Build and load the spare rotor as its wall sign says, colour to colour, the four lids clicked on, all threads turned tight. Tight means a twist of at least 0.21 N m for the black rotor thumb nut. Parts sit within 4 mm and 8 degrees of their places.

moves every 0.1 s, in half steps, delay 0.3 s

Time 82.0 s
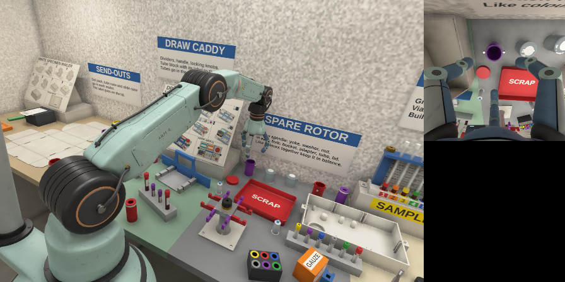C527 R555624479503600505554502416084t500450646i543525646m457525646e498544411

R500558500
R500544500
R500528500
R500512500
hold
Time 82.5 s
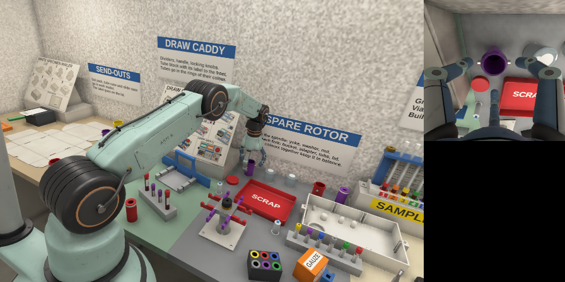C527 R555641479503600505554502416084t500450646i543525646m457525646e499551414

hold
Rt500506500i495497500m505497500
Rt500512500i490494500m510494500
Rt500512500i490494500m510494500
Rt500511500i490494500m510494500
Rt500501500i497498500m502499500
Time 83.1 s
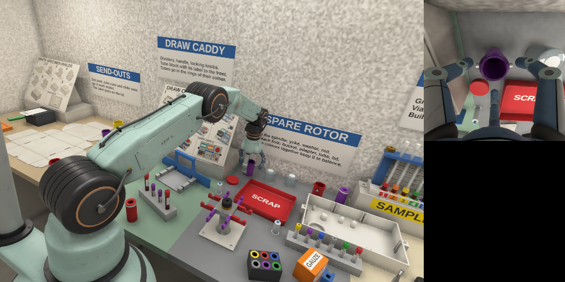C527 R555644479503600505554503416084t500450646i543525646m457525646e500552414

Rt500504499i492494498m505497498
Rt500509498i487490496m509495497
Ri489490496
Rt500514497i487487496m509494497
Rt500515497
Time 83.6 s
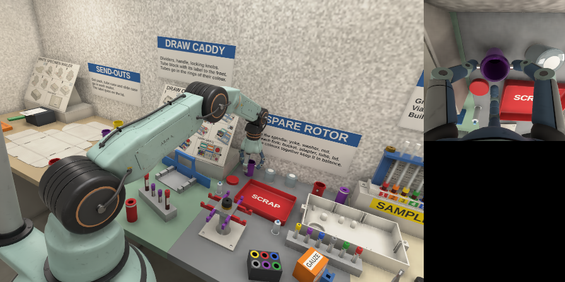C527 R555643479503600505554503416063t500459647i535522647m468518646e500552414

Rt500514497i489485497m504498499
Ri489484496
hold
R500498500
R500482500i489482496
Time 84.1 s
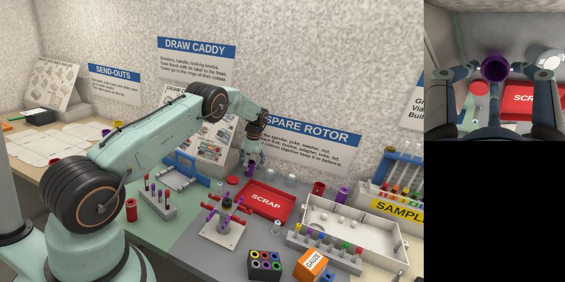C527 R555644479503600505554503416052t500461647i532524646m480511642e500552414

R500462500
R500432500
R502406499
R502390499502500499500
R499388498
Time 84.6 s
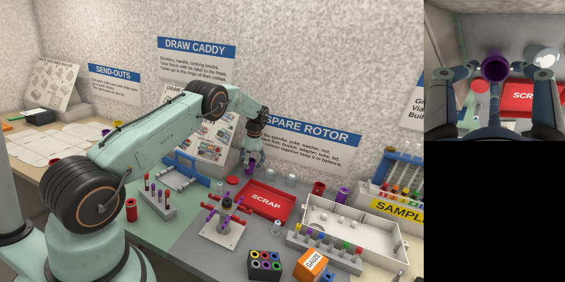C527 R555640479503600505554503416052t500461647i533523647m481511642e499550414

R498388496500494500500
R498398490499486498500
R494426483499476498500t500513497i488484495m502498500
R491452476497466499500
R490474474496462500500
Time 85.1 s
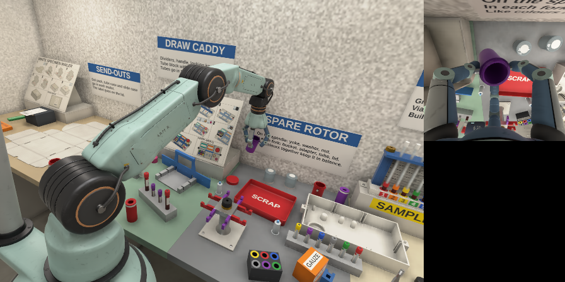C527 R555611478503600506555503417048t500464646i532520647m481511642e496539410

R492484473496462500500
R492492473497462499500
R490496474497462499500t500511497i488485495m499501500
R490498474498462501500t500510498i489485496
R490500474498464501500i489486496m498501501
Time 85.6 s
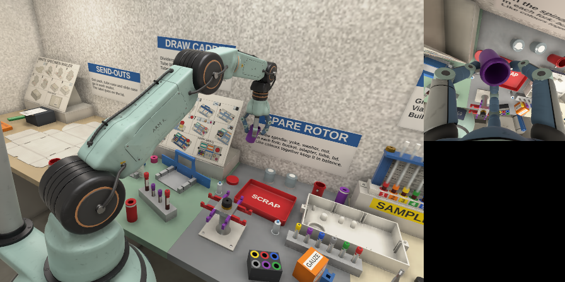C527 R553599473503600505575501434046t500465646i532520647m482510642e494529405

R491498471497462499500m499501501
R492498473497462499500i488485495
R490500474496462502500
R490500474496464502500i489486496
R490500474498464501500t500509498i490486496m499500500
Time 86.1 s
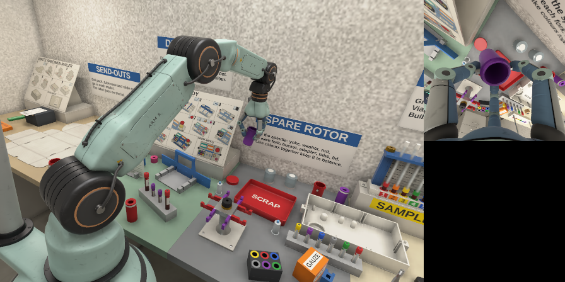C527 R550598465502600504595499468047t500465646i532520647m481511643e491522400

R490498474498462501500
R491498471498462501500m499501500
R492498473497462499500
R490500474498464501500
R490500474498464501500t500510497i489485495m501499499
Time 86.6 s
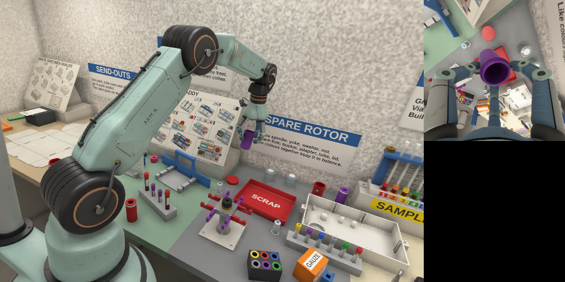C527 R548598458501600503600499503048t500465646i532520647m480511643e489516395

R492500473498462501500t500511497i488485495m502499499
R492498473498462501500
R490498474496462502500i487484495m502499500
R490500474496462502500
R490500474499462503500
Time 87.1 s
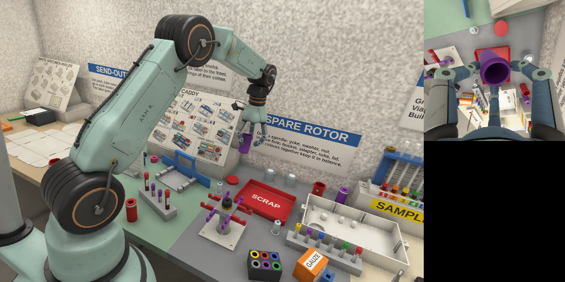C527 R545598450500600501593499538047t500465646i532520647m481511643e486512391

R489500472499464503500t500510498i488485495m499500500
R492498473498464501500t500509498i489486496m498501501
R492498473498462501500t500508498i490486496m497501501
R490500474499462503500i491487496m497502501
R490500474499462503500
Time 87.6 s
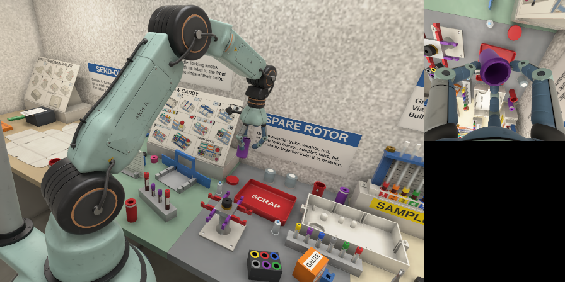C527 R543599444498600500576501565046t500465646i532520647m482510643e484508387

R490500474499462503500i490487496
R492498473499462503500t500510497i488485495m502499499
R491498471499462503500t500511497i487484494m503498498
R492500473498464501500
R490500474498464501500t500511497m502498499
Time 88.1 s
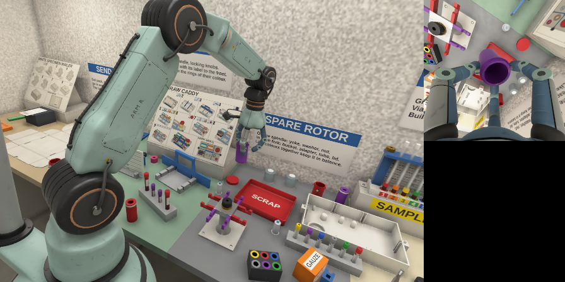C527 R540598436497600498545502589049t500465646i532520647m479512644e481504383

R490500474499462503500i487484494
R490498474499462503500
R490498474499462503500
R490500474499462503500
R492502473500464504500i488484495m500501501
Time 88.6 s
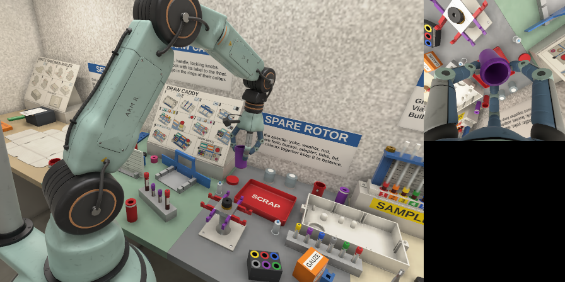C527 R538599429497600497514503599046t500465646i532520647m482510642e479501379

R492504473500462504500
R490506474499462503500
R490512474499464503500t500510498i489485495m499501500
R490520474499464503500t500509498i489486495m498501500
R490542474500464504500i490486496m498501501
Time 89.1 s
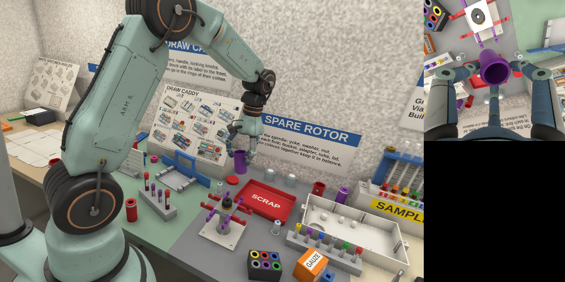C527 R535599421495600496475503597046t500465646i532520647m482510643e476499375

R492560477502470504500t500509498
R497558488501482502500t500510498i488485495m500499500
R498542496m501499499
R500522500
R500506500i489485495
